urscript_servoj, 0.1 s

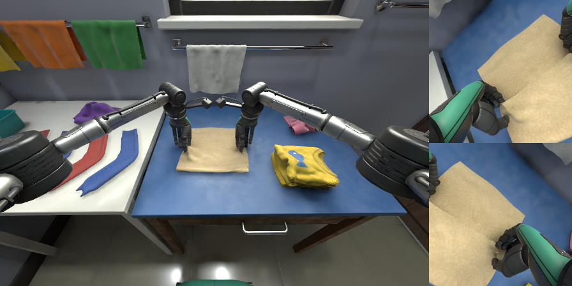R joints 87 25 -79 67 71 -82 42, 598 -103 776, -50 1 -87, 87 1 -50, 25, tips 15 27 124, 21 67 125, 4 67 125, -13 67 122, -28 70 109. L joints 85 25 -76 69 68 -85 42, 594 111 776, -50 1 -87, -87 -1 50, 26, tips 15 -26 124, 21 -66 125, 4 -67 126, -13 -67 121, -28 -69 109. Torso joints 174. Base. Head 0 33. Camera 182 0 1219, 70 0 -71, 0 -100 0
servoj([1.5125, 0.4304, -1.3842, 1.1742, 1.2401, -1.4373, 0.7301]) # right
rq_move(188) # right
set_thumb([0.015, 0.027, 0.124]) # right
set_index([0.021, 0.067, 0.125]) # right
set_middle([0.004, 0.067, 0.125]) # right
set_ring([-0.013, 0.067, 0.122]) # right
set_little([-0.028, 0.070, 0.109]) # right
servoj([1.4781, 0.4407, -1.3280, 1.2002, 1.1834, -1.4843, 0.7332]) # left
rq_move(187) # left
set_thumb([0.015, -0.026, 0.124]) # left
set_index([0.021, -0.066, 0.125]) # left
set_middle([0.004, -0.067, 0.126]) # left
set_ring([-0.013, -0.067, 0.121]) # left
set_little([-0.028, -0.069, 0.109]) # left
set_torso([0.174])
set_base([0.000, 0.000, 0.0000])
set_head([-0.0013, 0.5769])

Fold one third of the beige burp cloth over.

servoj([1.5282, 0.4400, -1.3755, 1.1959, 1.2303, -1.4418, 0.7396]) # right
rq_move(187) # right
set_index([0.021, 0.068, 0.126]) # right
servoj([1.4925, 0.4526, -1.3193, 1.2277, 1.1743, -1.4902, 0.7452]) # left
rq_move(186) # left
set_middle([0.003, -0.068, 0.126]) # left
set_base([0.000, 0.000, -0.0001])
